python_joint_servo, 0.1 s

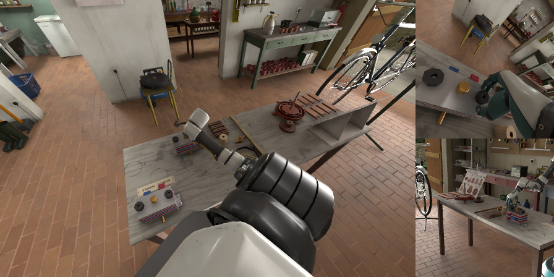R joints 8 31 97 7 -75 40, 468 -463 119, -1 -2 -100, 81 -59 1, 39, tips 15 20 124, 23 74 125, 6 74 125, -10 40 66, -22 39 60. Torso joints 429. Base. Head -50 49. Camera 42 -65 729, 42 -51 -75, -77 -64 0
arm.servo_j([0.133, 0.547, 1.692, 0.129, -1.308, 0.695])
arm.gripper.move(0.039)
arm.move_thumb(0.015, 0.020, 0.124)
arm.move_index(0.023, 0.074, 0.125)
arm.move_middle(0.006, 0.074, 0.125)
arm.move_ring(-0.010, 0.040, 0.066)
arm.move_little(-0.022, 0.039, 0.060)
torso.move(0.429)
base.move(0.000, 0.000, 0.000)
head.move(-0.877, 0.850)

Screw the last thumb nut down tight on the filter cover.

arm.servo_j([0.069, 0.740, 1.704, 0.595, -1.108, 0.231])
arm.move_index(0.023, 0.075, 0.125)
arm.move_little(-0.021, 0.039, 0.060)
head.move(-0.876, 0.850)
